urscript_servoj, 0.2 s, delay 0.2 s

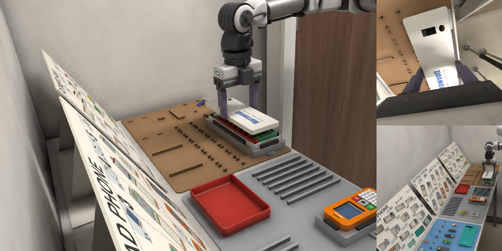R joints 97 93 -90 128 -88 87 -83, 560 -206 77, 1 0 -100, -91 -41 -1, 77. Torso joints 615. Base. Camera 670 556 405, 3 -90 -43, -99 2 -10
servoj([1.6938, 1.6289, -1.5761, 2.2323, -1.5304, 1.5216, -1.4562])
rq_move(76)
set_torso([0.615])
set_base([0.000, 0.000, 0.0000])

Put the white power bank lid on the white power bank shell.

servoj([1.7061, 1.6253, -1.5946, 2.2374, -1.5420, 1.5200, -1.4635])
rq_move(99)
set_base([0.000, 0.000, 0.0001])
